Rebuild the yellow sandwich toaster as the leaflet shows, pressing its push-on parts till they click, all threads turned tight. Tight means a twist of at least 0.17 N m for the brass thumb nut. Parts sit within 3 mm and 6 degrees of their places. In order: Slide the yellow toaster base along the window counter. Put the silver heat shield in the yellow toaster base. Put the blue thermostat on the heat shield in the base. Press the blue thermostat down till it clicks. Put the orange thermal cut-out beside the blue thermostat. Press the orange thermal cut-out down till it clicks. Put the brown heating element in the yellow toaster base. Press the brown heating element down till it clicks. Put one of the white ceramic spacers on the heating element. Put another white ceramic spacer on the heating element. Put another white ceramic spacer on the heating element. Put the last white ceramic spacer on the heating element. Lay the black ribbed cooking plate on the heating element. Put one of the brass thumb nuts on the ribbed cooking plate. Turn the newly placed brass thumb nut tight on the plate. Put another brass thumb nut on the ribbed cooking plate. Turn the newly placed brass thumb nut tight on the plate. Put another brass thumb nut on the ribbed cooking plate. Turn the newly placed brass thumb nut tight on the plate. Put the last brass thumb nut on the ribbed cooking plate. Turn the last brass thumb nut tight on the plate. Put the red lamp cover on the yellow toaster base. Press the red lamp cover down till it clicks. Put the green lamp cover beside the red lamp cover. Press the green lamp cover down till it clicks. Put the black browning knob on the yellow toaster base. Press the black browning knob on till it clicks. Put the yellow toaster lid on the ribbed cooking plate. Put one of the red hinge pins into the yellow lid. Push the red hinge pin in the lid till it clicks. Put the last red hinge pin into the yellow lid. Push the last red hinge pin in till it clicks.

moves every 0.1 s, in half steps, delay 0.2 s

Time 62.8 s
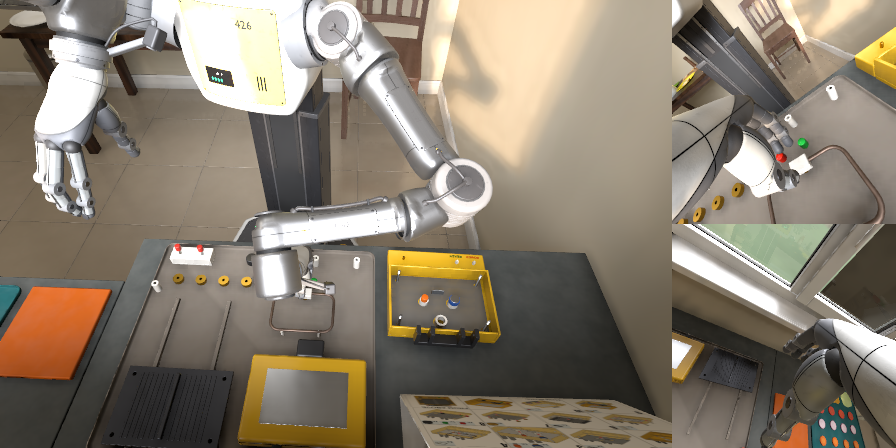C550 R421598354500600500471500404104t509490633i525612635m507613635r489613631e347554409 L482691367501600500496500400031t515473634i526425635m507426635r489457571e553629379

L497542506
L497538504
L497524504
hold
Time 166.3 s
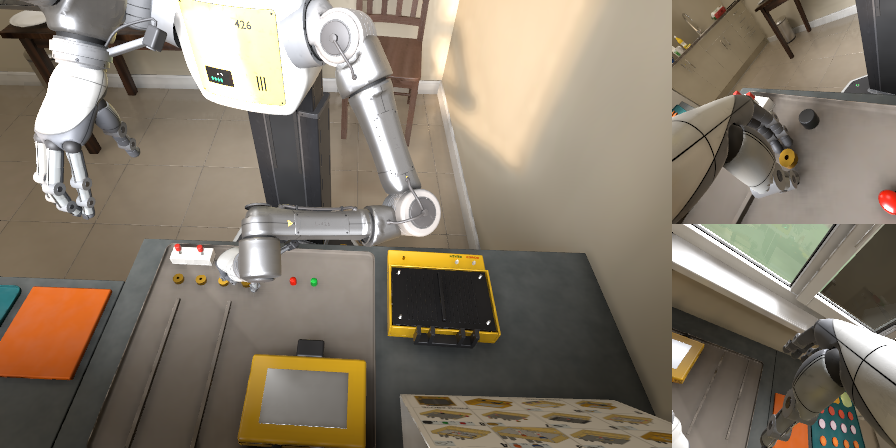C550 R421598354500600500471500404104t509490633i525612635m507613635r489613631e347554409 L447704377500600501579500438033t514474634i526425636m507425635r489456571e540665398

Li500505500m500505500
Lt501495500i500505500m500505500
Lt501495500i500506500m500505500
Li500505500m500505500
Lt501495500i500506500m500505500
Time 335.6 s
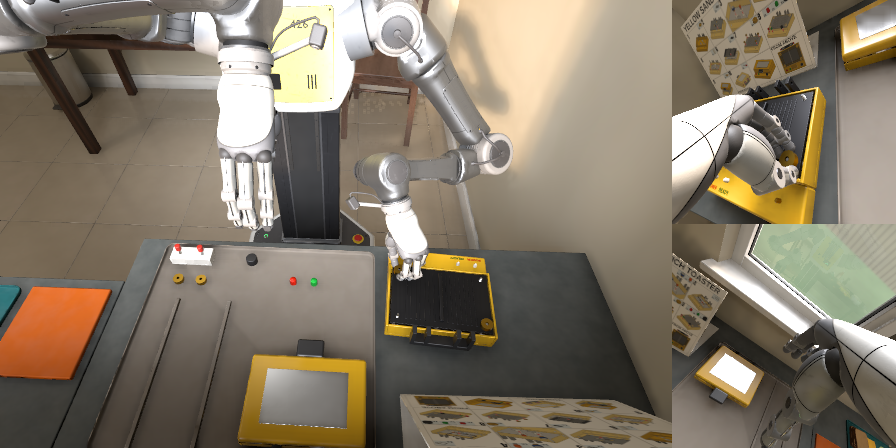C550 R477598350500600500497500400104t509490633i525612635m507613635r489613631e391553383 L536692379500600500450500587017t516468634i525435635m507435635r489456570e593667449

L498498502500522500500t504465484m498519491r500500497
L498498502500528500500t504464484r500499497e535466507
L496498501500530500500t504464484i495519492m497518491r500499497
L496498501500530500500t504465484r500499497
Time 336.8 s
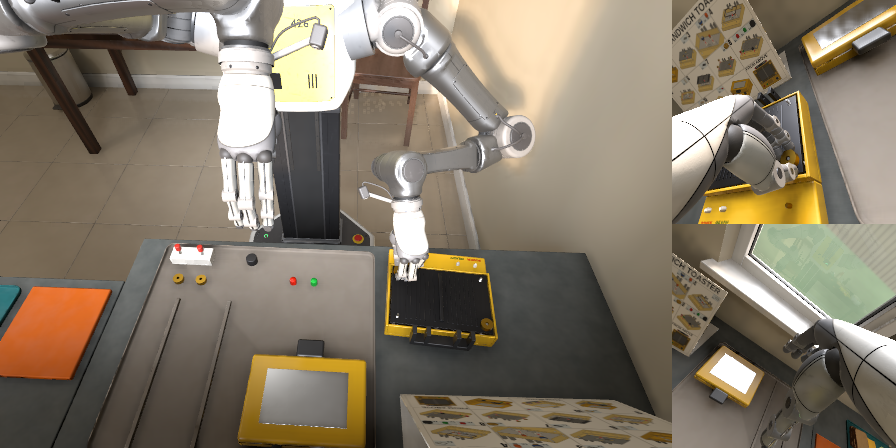C550 R477598350500600500497500400104t509490633i525612635m507613635r489613631e391553383 L536693378500600500479500598014t516467633i524435635m507437634r489454560e603657453

Lt500501500i499500500m500499500
Li499499500
L495498503m500499500
Lt500500499i500499500
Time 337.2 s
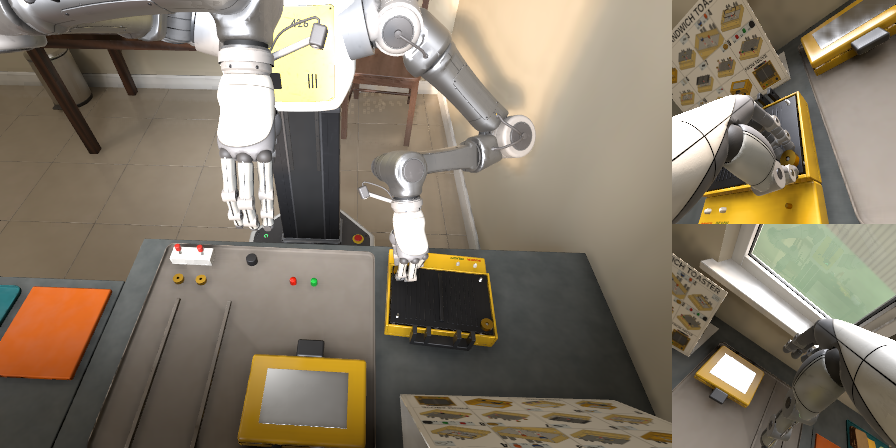C550 R477598350500600500497500400104t509490633i525612635m507613635r489613631e391553383 L536692378500600500479500598018t515469634i525434636m507436635r489453560e603656453

Lt500502500i500497500m500498500
Lt499505500i500494500m500493500r500502503
Li501495500m500491500r500501505
Lt500501501r500501506
Lm500498500r500501506
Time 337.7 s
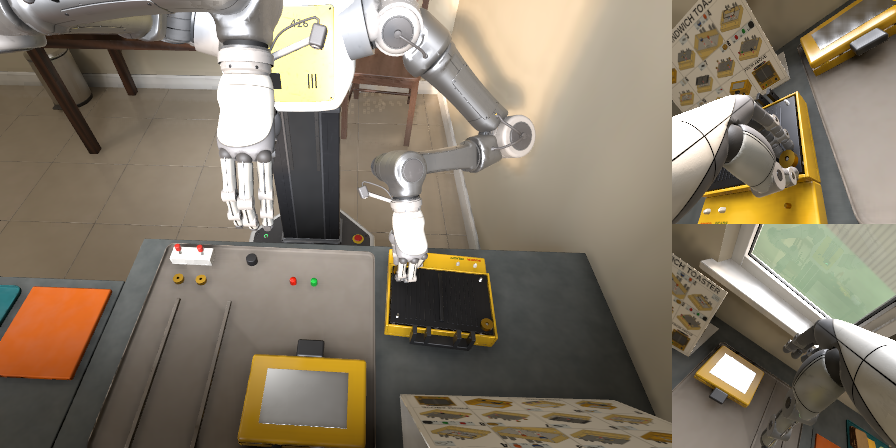C550 R477598350500600500497500400104t509490633i525612635m507613635r489613631e391553383 L536693379500600500480500598027t515472634i524429636m507430635r489455562e603657453

Lr500501505
Lr500501504
Lm500501500r500501503
hold
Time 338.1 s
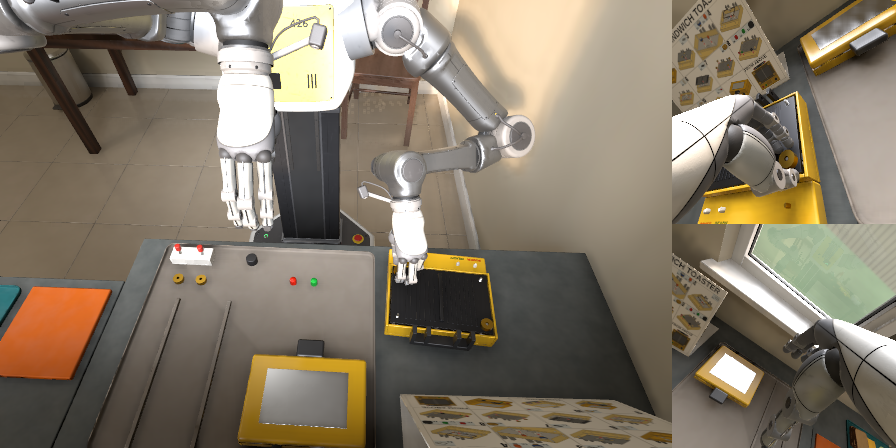C550 R477598350500600500497500400104t509490633i525612635m507613635r489613631e391553383 L536693379500600500480500598030t515472634i525427636m507426635r489456568e603657453

hold
L500496502498498500500
L500494502
L498496502
L498500502t500497500i500503500m500501501
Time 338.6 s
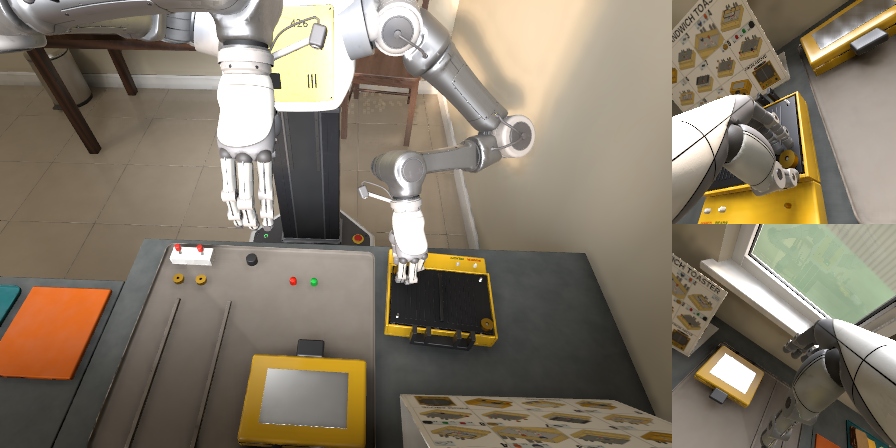C550 R477598350500600500497500400104t509490633i525612635m507613635r489613631e391553383 L536692379500600500479500598029t515472634i525427636m507427635r489457571e603657453

Lt501494500i500506500m500504500
Li500506500m500505500
Lt501495500i500506500m500506500
Lt500500499i500506500m500505500
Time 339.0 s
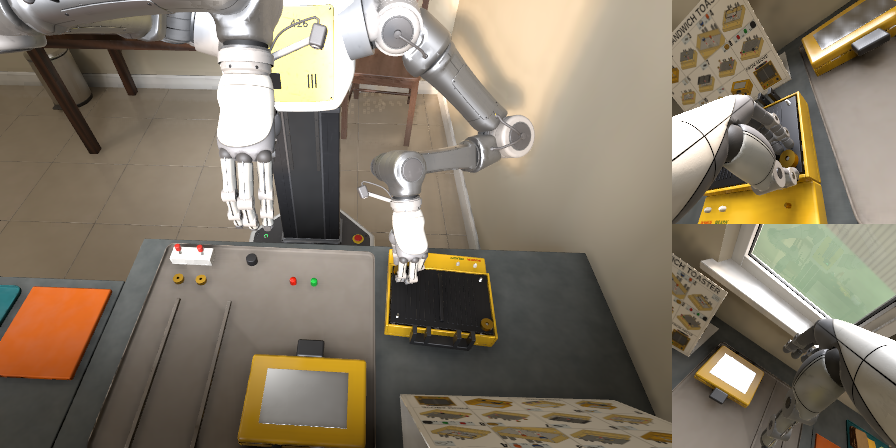C550 R477598350500600500497500400104t509490633i525612635m507613635r489613631e391553383 L536692379500600500479500598024t515469634i525429636m507428636r489457571e603657453

Li500501500m500505500
Lt501492498i499506498m500503499
Lt503476493i498512496m499509496r500500497
Lt504464486i497518493m499514492
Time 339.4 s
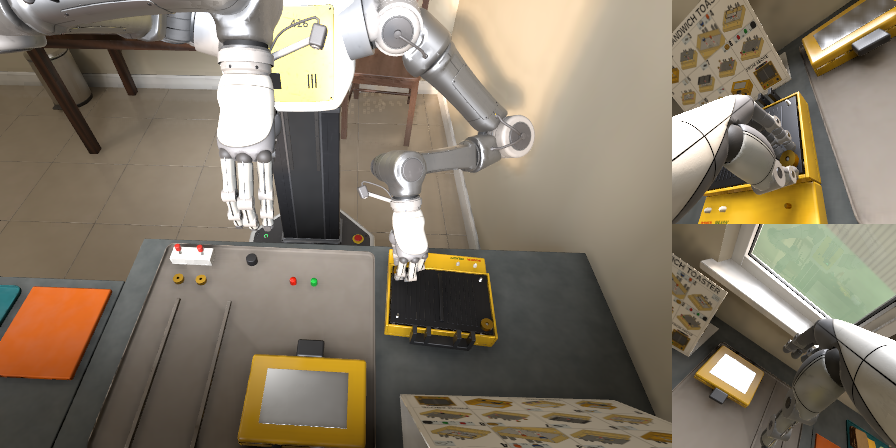C550 R477598350500600500497500400104t509490633i525612635m507613635r489613631e391553383 L536692379500600500479500598019t515469634i526433636m507434636r489457571e603657453

Lt504465486i497518493m499514493r500500497
Lt504466486i497519493m499514493r500500497
L498498500500510500500t504463483i496521491m499516492r500500497
L498498500500522500500t505462482i495521491r500500497
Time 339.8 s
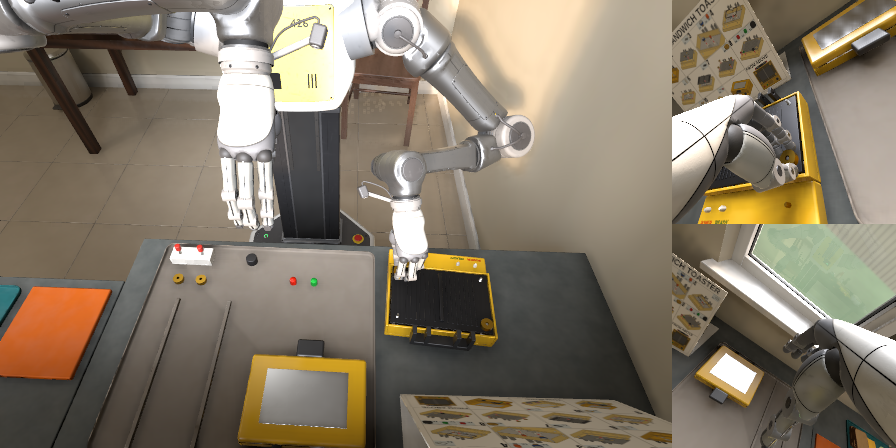C550 R477598350500600500497500400104t509490633i525612635m507613635r489613631e391553383 L536692379500600500479500598015t516466634i526434636m507435635r489457568e603657453

L498498502500528500500t505462482m499517492r500499497
L498498502500528500500t505462482r500499497
L500498500498528500500t504463482r500499497e528460500
L500498500498526500500t504463482
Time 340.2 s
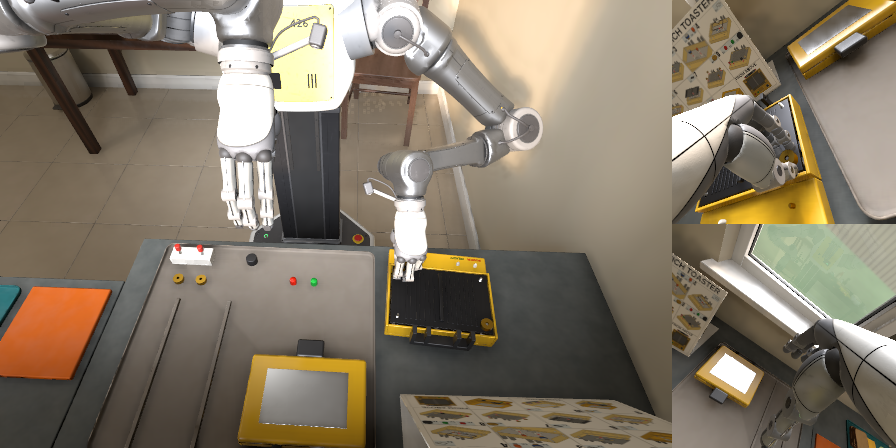C550 R477598350500600500497500400104t509490633i525612635m507613635r489613631e391553383 L536692379500600500494500600014t516465634i525434636m505436635r489456564e607652454

L500496500500516500500t504463482m501515492r500499498
Lt504463482
Lt504463483i497522491r500498499
Lt504463483
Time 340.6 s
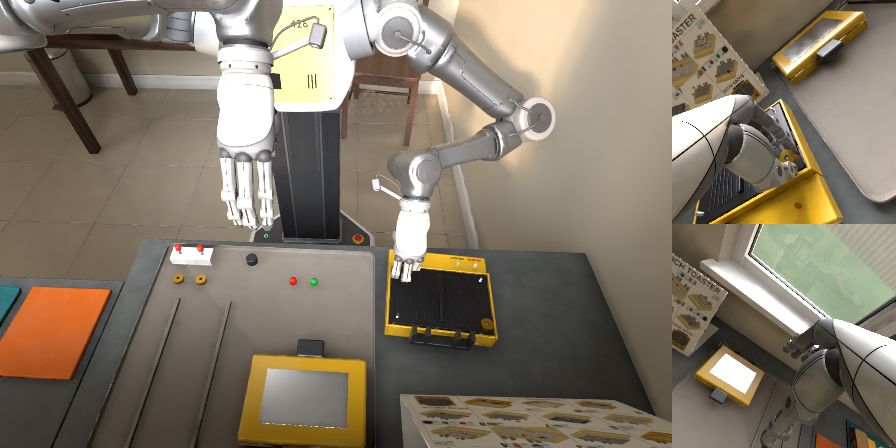C550 R477598350500600500497500400104t509490633i525612635m507613635r489613631e391553383 L536692379500600500509500600013t516465634i525434636m506436635r489455561e612646454

Lt502471488i498517494m500512494
Lt501490497i498505498m500504498r500501500
Lt500501500i499499500m500499500
hold
Li499499500m500499500
L498498502t500500499m500499500
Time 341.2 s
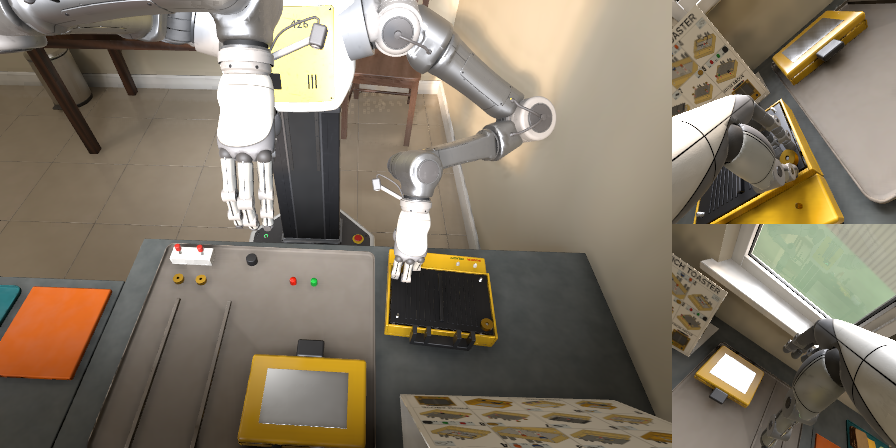C550 R477598350500600500497500400104t509490633i525612635m507613635r489613631e391553383 L536692379500600500509500600018t516468634i526433636m506435635r489454560e612646454

Lt500501500i499497500m500497500
Lt499505500i500493500m500493500r500501503
Lt499505500m501491500r500501506
Lt499503500i501497500m501495500r500502507
Lm501499500r500501506
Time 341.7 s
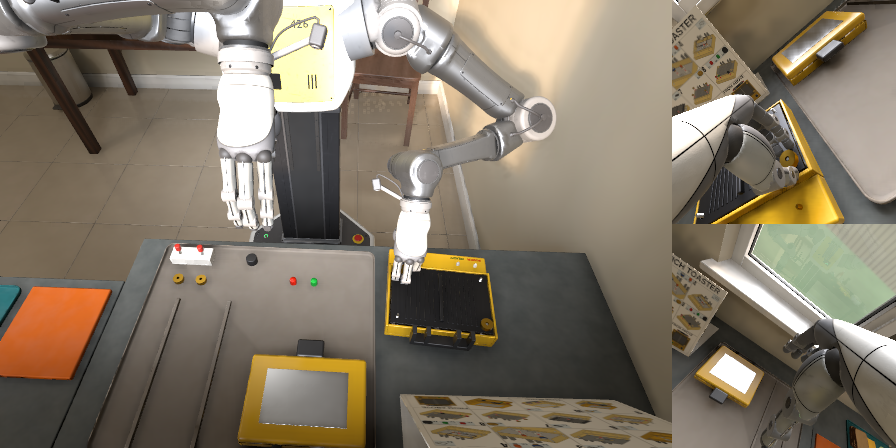C550 R477598350500600500497500400104t509490633i525612635m507613635r489613631e391553383 L536692379500600500509500600029t515472634i525426636m506428635r489455563e612645454

Lt500499500r500501505
hold
hold
L498498502500486500500
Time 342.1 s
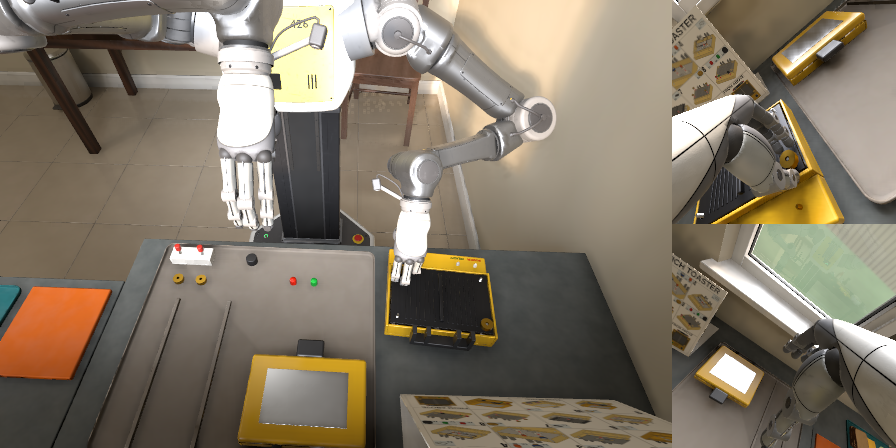C550 R477598350500600500497500400104t509490633i525612635m507613635r489613631e391553383 L536692379500600500509500600030t515472634i526426636m507427635r489457570e612645454

L498496502500472500500
L498498502500478500500
L498500502t500499500i500504499m500501500
Lt501495500i500507499m500505500
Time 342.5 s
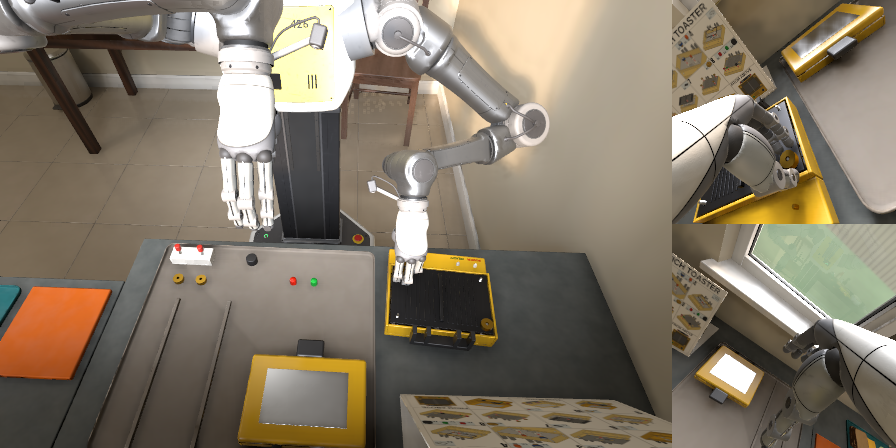C550 R477598350500600500497500400104t509490633i525612635m507613635r489613631e391553383 L536692379500600500497500600029t515472634i526426636m507427635r489457571e609649454

hold
Lt501496500i500504500m500505500
Lt500499500m500505500
Lt500501500i500499500m500505500
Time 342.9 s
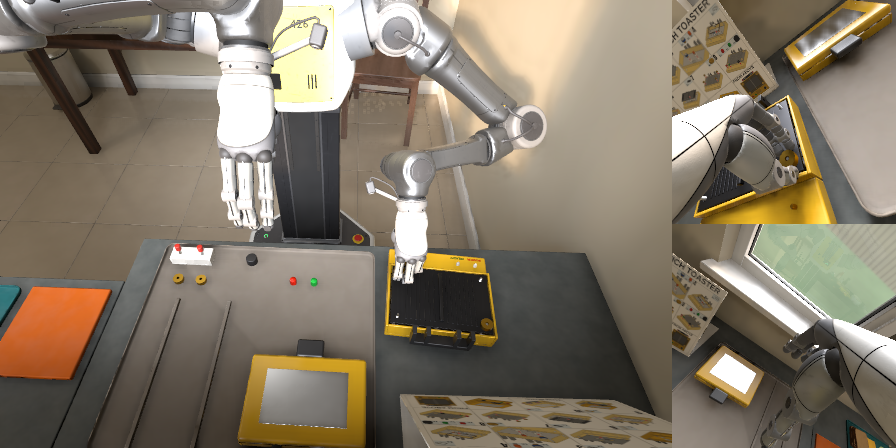C550 R477598350500600500497500400104t509490633i525612635m507613635r489613631e391553383 L536692379500600500496500600021t515468634i526432635m507431635r489457571e608651454

Lt500499500i500501500m500501500
Lt501485496i499507498m499505497r500500499
Lt503473491i498513496m499511494r500500497
Lt502476492
L498498502t502474490i497513495m500512495r500500497
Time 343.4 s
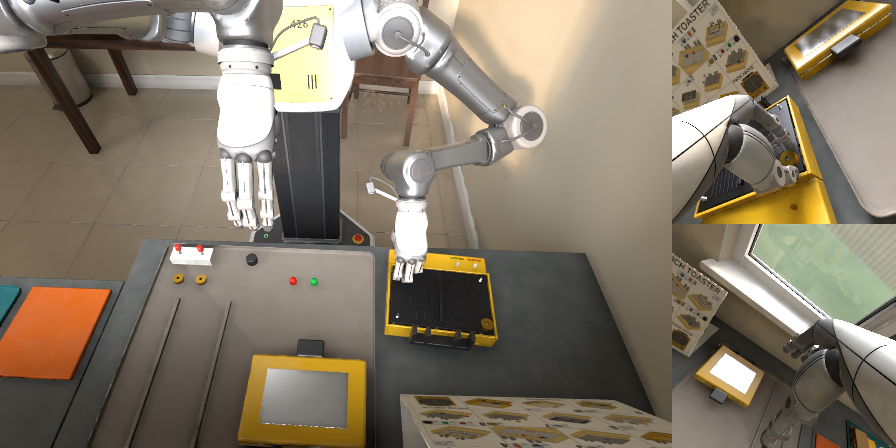C550 R477598350500600500497500400104t509490633i525612635m507613635r489613631e391553383 L536692379500600500496500600018t516468634i526433635m507434635r489457571e608651454

L498498502500510500500t502473489i497514495r500500497
L498498502500522500500t503469487i497515494m499514494r500500497
L498498502500528500500t503466484i497517493m499516492r500499497
L498498502500528500500t503466484i497518493r500499497
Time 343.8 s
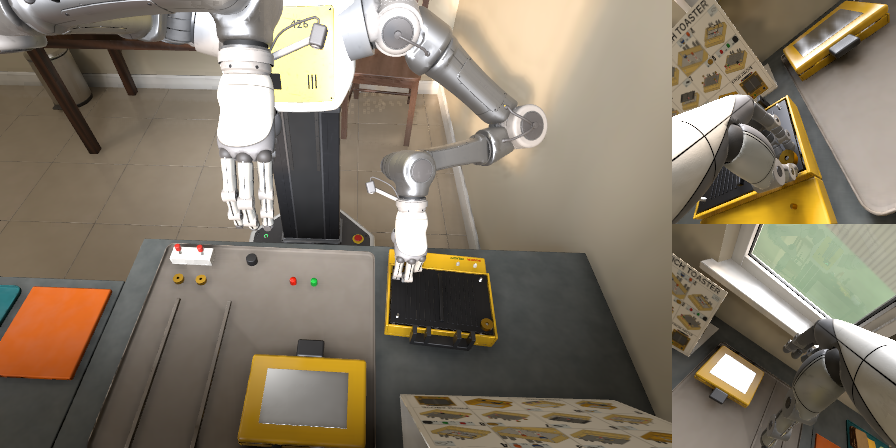C550 R477598350500600500497500400104t509490633i525612635m507613635r489613631e391553383 L536693379500600500501500600015t516465634i526434635m507435635r489457566e610648454

L498498500498528500500t503465484r500499497
L498496500498526500500t503466484r500499497
L498496500500518502500t503465484
L498498500t503466484r500499499
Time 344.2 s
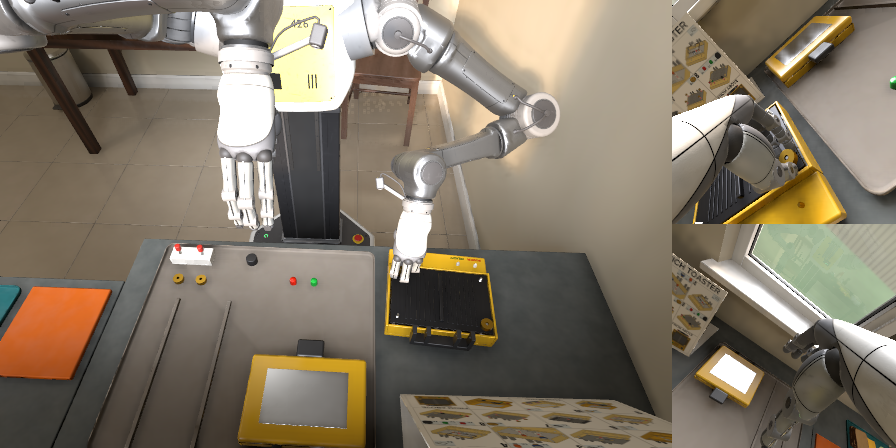C550 R477598350500600500497500400104t509490633i525612635m507613635r489613631e391553383 L536693379501600500519500598013t516465633i526435635m505436634r489456563e614642455

Lt503465484r500498499
Lt503466484
Lt502473489i497514495m500511495r500499500
Lt500491497i499505498m500504498r500501500
Lt500501500i500499500m501500500r500501501
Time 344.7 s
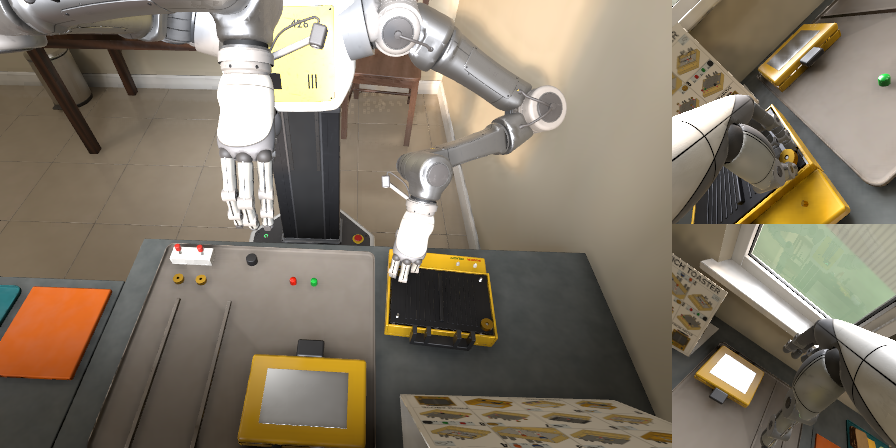C550 R477598350500600500497500400104t509490633i525612635m507613635r489613631e391553383 L536693379500600500526500597014t516465634i526434635m505436634r489453560e615639455

Lm501499500
Li500499500
Lt500499500i500499500m500498500
Lt500501499i500497500m500497500
Lt499505499i500494500m500493500r500501503
Lt499505500i500496500m501492500r500501505
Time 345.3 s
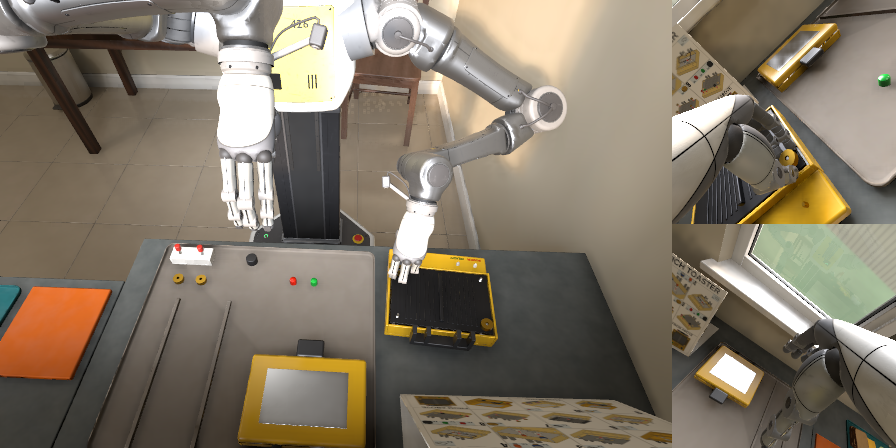C550 R477598350500600500497500400104t509490633i525612635m507613635r489613631e391553383 L536693379500600500526500597019t516468634i526432635m505434634r489454561e615639455

Lm501495501r500502507
Lt500500501i500499500m501499501r500501506
Lr500501505
hold
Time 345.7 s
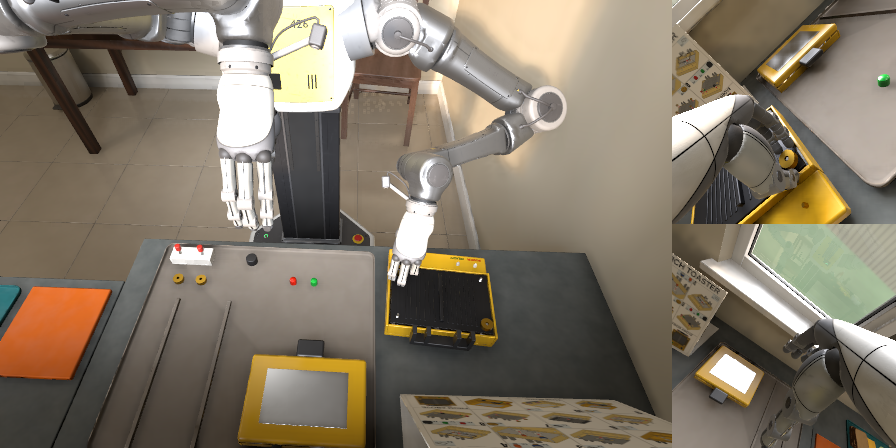C550 R477598350500600500497500400104t509490633i525612635m507613635r489613631e391553383 L536693379500600500526500596030t515473634i526427635m506426635r489456567e615639455

hold
hold
Le486528512
L498498502e469562532
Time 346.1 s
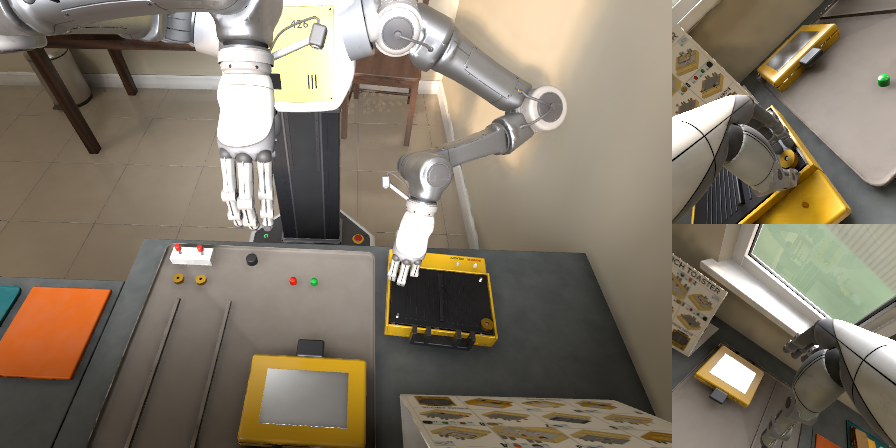C550 R477598350500600500497500400104t509490633i525612635m507613635r489613631e391553383 L536693379500600500526500596029t515472634i526427635m507427635r489457571e615639455

Le453584541
Le443588542
Le433588538
L498498502e424586535
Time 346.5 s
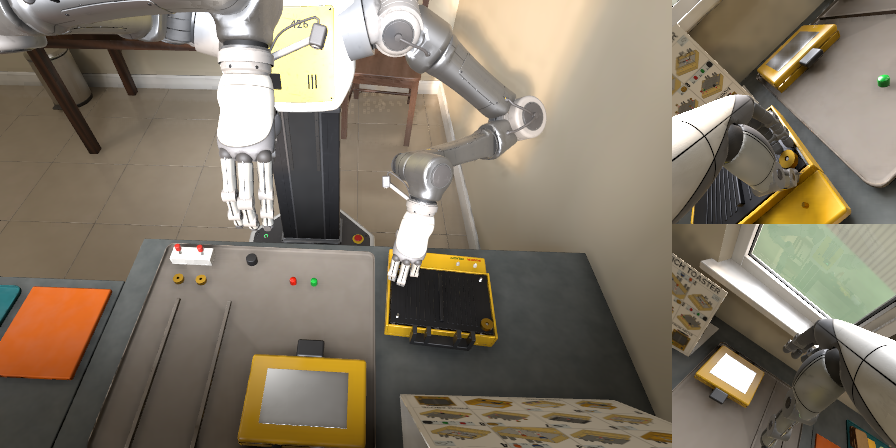C550 R477598350500600500497500400104t509490633i525612635m507613635r489613631e391553383 L536692379499600500527500596029t515472634i526427635m507427635r489457571e610650461

Le415582530
Le407580526
Le400576521
Le393568514
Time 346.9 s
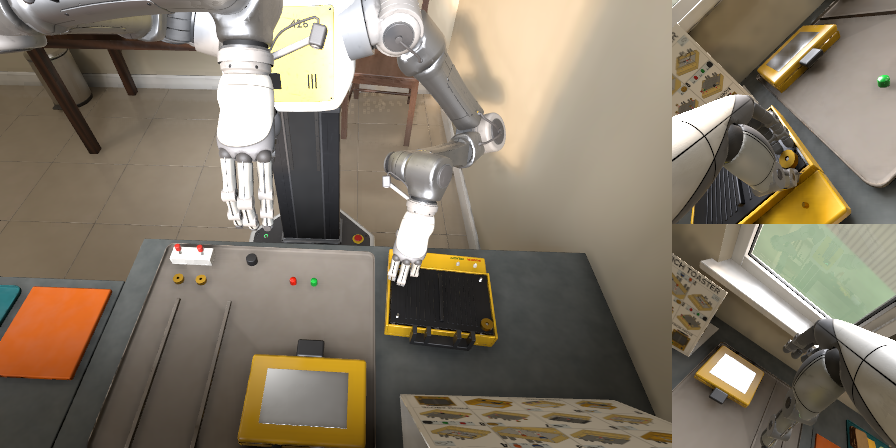C550 R477598350500600500497500400104t509490633i525612635m507613635r489613631e391553383 L536692379499600500527500596029t515472634i526427635m507427635r489457571e590672472

Le388560507
Le383554500
Le382546494
Le408530490
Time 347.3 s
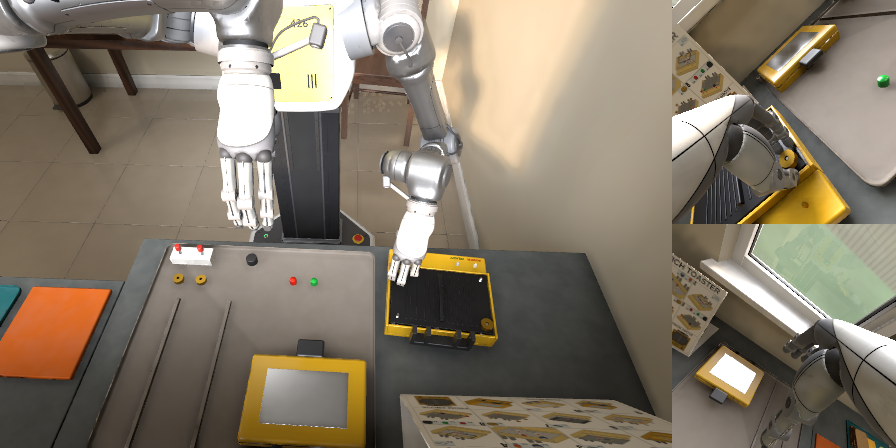C550 R477598350500600500497500400104t509490633i525612635m507613635r489613631e391553383 L536693379499600500527501596029t515472634i526427635m507427635r489457571e572683475

hold
hold
L500498502500500498500
hold
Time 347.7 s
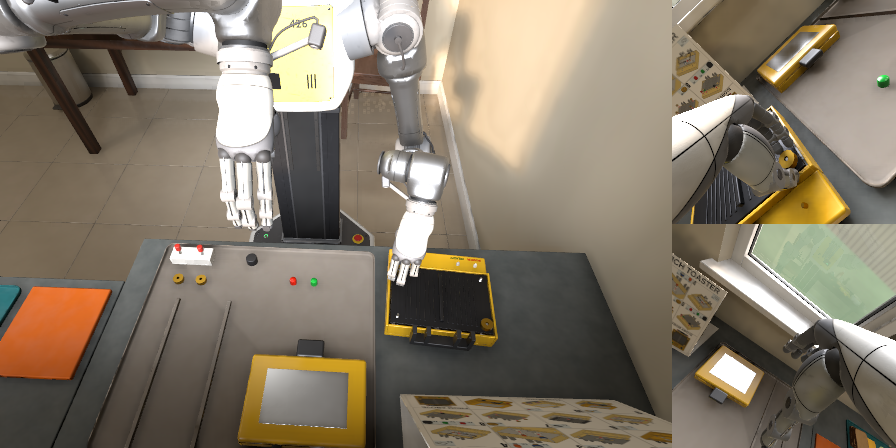C550 R477598350500600500497500400104t509490633i525612635m507613635r489613631e391553383 L536692379499600500526501596029t515472634i526427635m507427635r489457571e554689474

L498496502
L496480501
L492462501500502500500
L476454498500504500500
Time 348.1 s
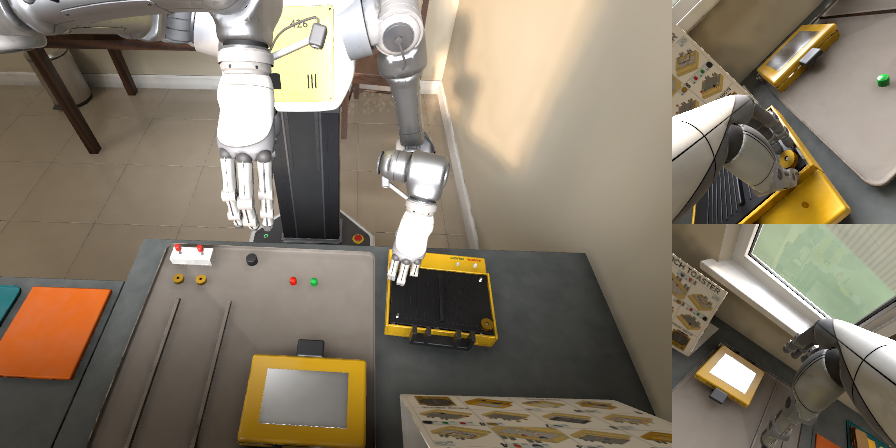C550 R477598350500600500497500400104t509490633i525612635m507613635r489613631e391553383 L536692379500600500526500596029t515472634i526427635m507427635r489457571e555689474

L458454498500508500500e482502447
L444456496500510500500t500502500i500499500m500498500e422512440
L425466489500516500500i500498500e433508437
L406474480500520500500e496494433
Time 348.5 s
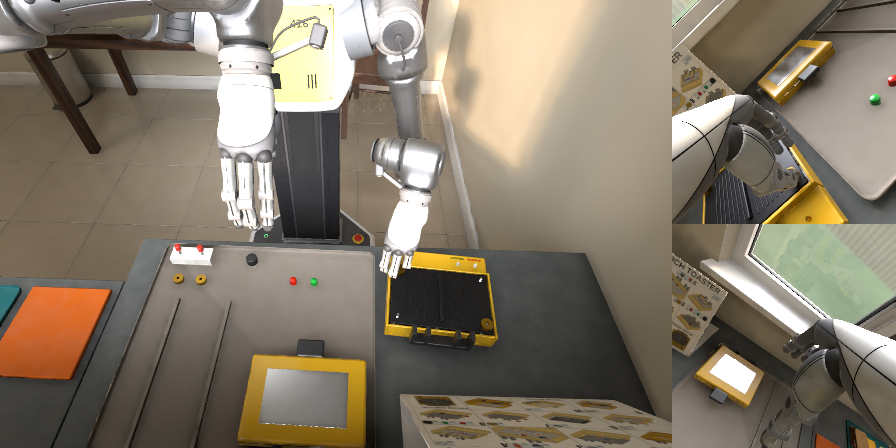C550 R477598350500600500497500400104t509490633i525612635m507613635r489613631e391553383 L530683378500600500530500595029t515472634i526427635m507427635r489457571e553689466

L401484473500522500500e531484430
L401494471500522500500e523482431
L399498471500524500500e492486434
L395498472500524502500e484484435
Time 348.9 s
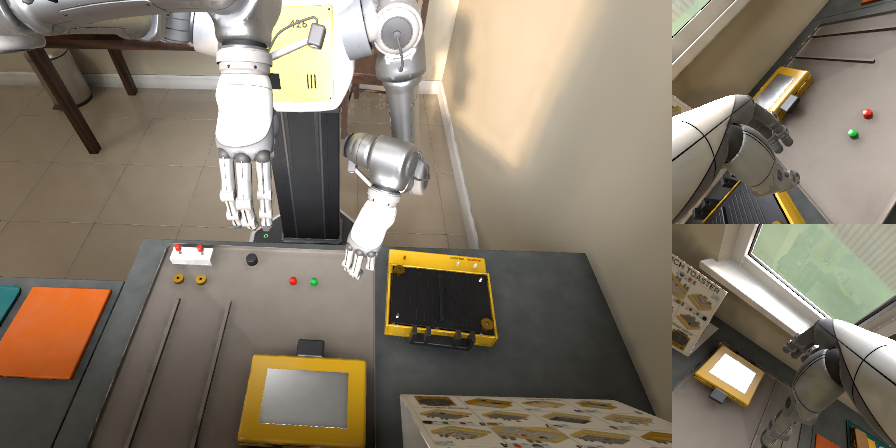C550 R477598350500600500497500400104t509490633i525612635m507613635r489613631e391553383 L510678373501600500544500590033t515474634i526425635m507425635r489457571e548689452

L395498474500524502500e492480432
L396500478500526502500e486480435
L395500484500528502500e490476434
L394498492500528502500e486474435
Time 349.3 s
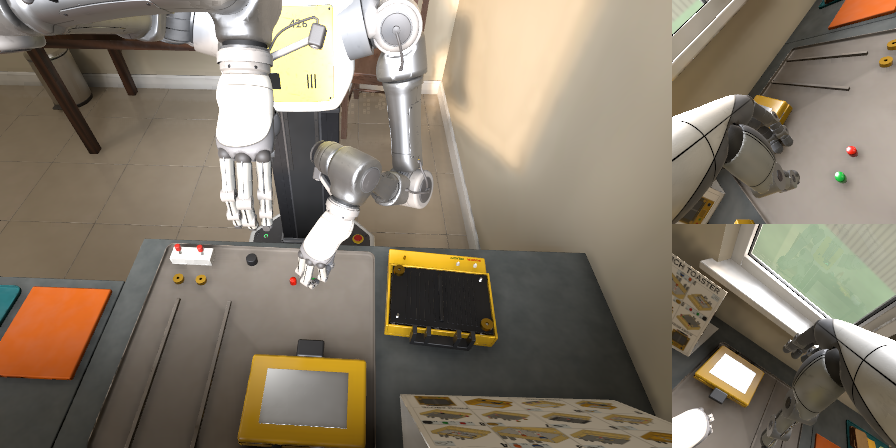C550 R477598350500600500497500400104t509490633i525612635m507613635r489613631e391553383 L486678367501600500561499579033t515474634i526425635m507425635r489457571e545684434

L393498500500528502500e490468432
L392498506499530504500e483468437
L395498514499532504500e483464437
L395498523500532502500e475466442
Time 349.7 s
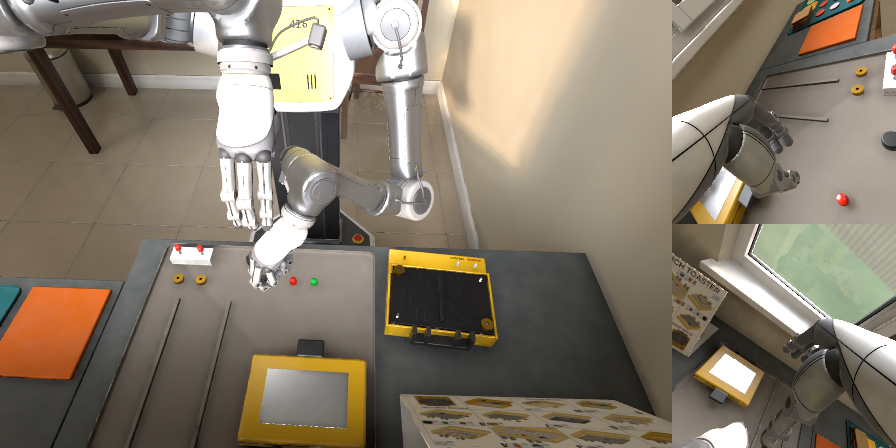C550 R477598350500600500497500400104t509490633i525612635m507613635r489613631e391553383 L466678366502600500575499567033t515474634i526425635m507425635r489457571e543679423

L398500531500534502500e477460440
L399500539499534504500e479456440
L403510540501534504500e476456444
L405524538502532502500e472454447
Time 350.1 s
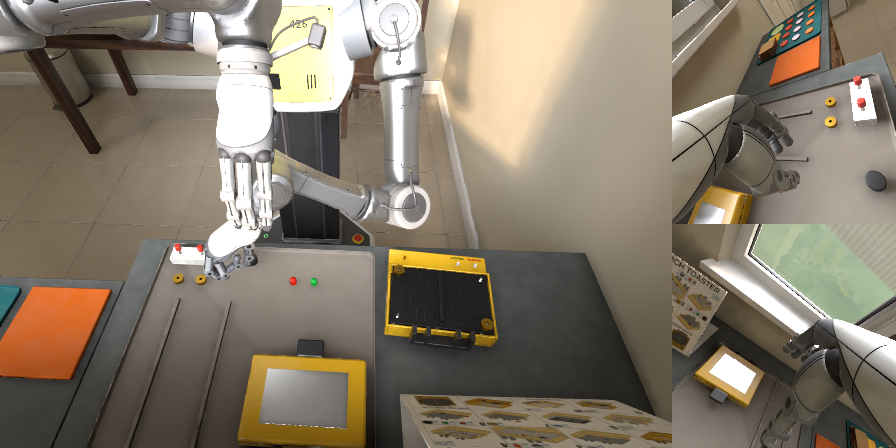C550 R477598350500600500497500400104t509490633i525612635m507613635r489613631e391553383 L444678371502600499589499546033t515474634i526425635m507425635r489457571e537671410

L415542528502528502500e467468465
L425556517502524502500
L448558510499516504500
L473550504499508504500
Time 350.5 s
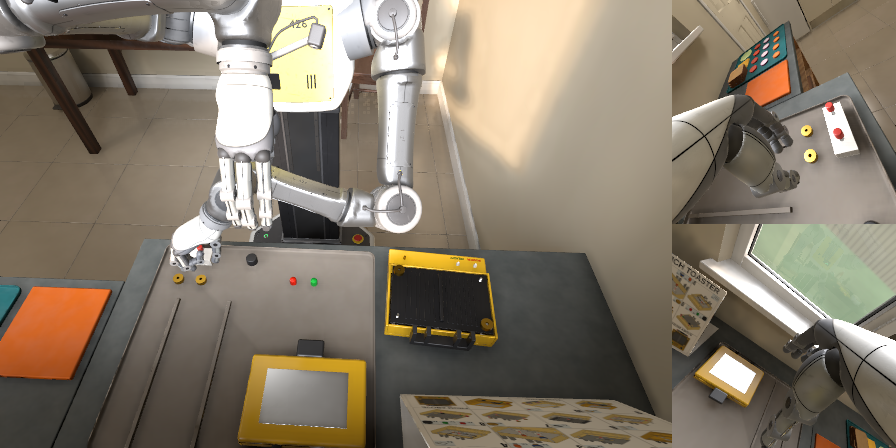C550 R477598350500600500497500400104t509490633i525612635m507613635r489613631e391553383 L424685378502600499597499526033t515474634i526425635m507425635r489457571e531662399

L491532503
hold
hold
hold
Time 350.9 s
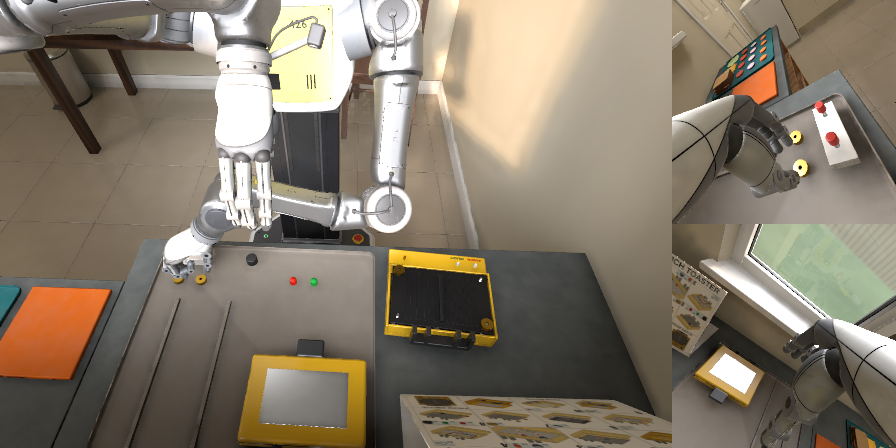C550 R477598350500600500497500400104t509490633i525612635m507613635r489613631e391553383 L419694378500600500598500520033t515474634i526425635m507425635r489457571e526664401

hold
hold
L502498500
L504498501
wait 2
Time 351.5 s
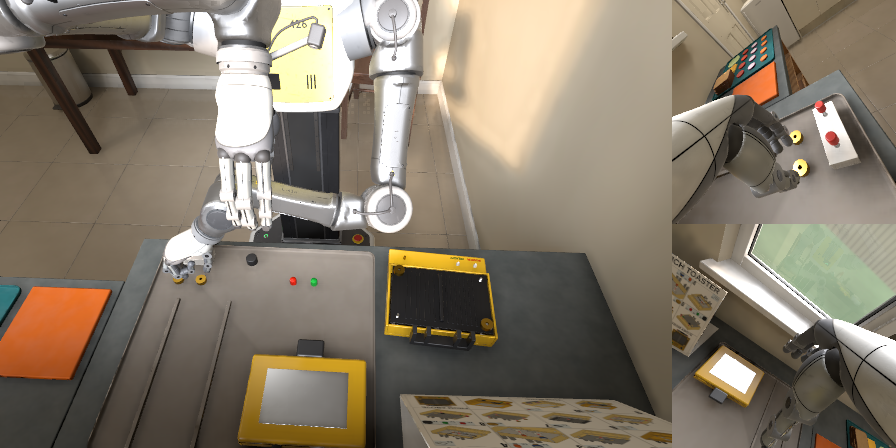C550 R476598350500600500497500400104t509490633i525612635m507613635r489613631e391553383 L419694378500600500598500520033t515474634i526425635m507425635r489457571e526664401

hold
L502512502
L502526500
L502532500
L502532502
